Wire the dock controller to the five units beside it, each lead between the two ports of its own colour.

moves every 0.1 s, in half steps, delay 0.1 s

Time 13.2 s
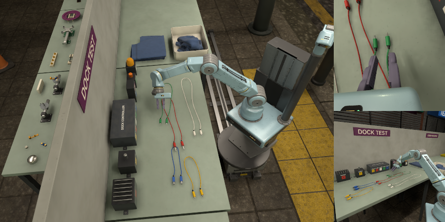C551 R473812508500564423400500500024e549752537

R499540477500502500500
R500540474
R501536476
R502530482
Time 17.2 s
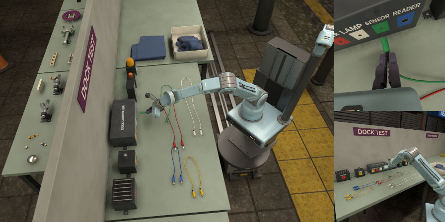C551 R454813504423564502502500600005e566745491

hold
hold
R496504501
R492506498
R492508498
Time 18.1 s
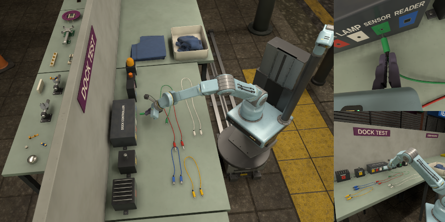C551 R452815503423564502503500600005e564748490

R491506497
R491504497
R490500499
R490498499
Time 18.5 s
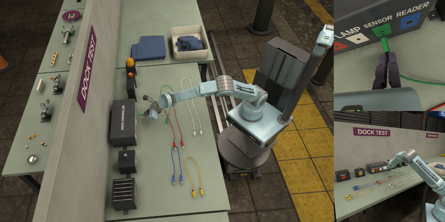C551 R450816503423564503503500600005e563749490

R490500499
R490500499
R490500499
R487502499
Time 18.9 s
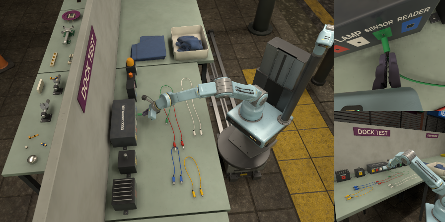C551 R448816503423564503503500600004e561751489

R486502497
R487500499
R483500499
R480502499
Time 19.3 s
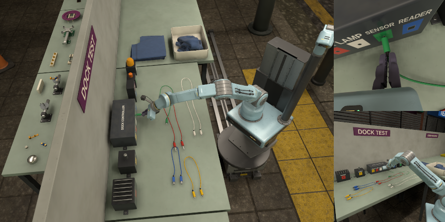C551 R447816503423564503503500600004e561753488

R477502498
R477502498
R477502498
R472502497
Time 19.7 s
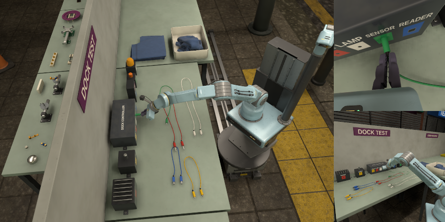C551 R446816503424565503503500600004e560755487

R469502496
hold
hold
R479504497
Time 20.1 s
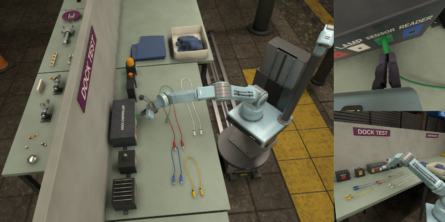C551 R445816503424565503503500600005e559756486

R483504497
R489504498
R493504497
R499504498
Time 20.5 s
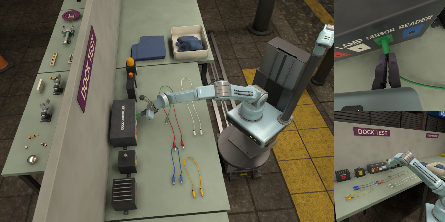C551 R445816503423564503503500600005e559755487

R502504499
hold
hold
R503504498499500498519
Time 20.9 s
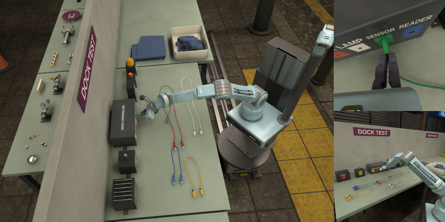C551 R445816503422563503503500600005e560754488

hold
hold
R501500497
R508494497
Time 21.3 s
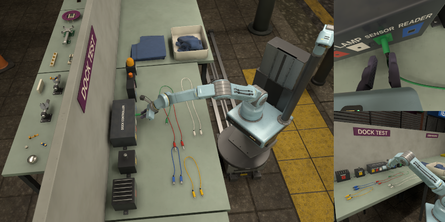C551 R446816503423563503504500600025e560754488

R523480499500496500500
R540462500500490500500
R553446501500480500500
R558444500501468497500
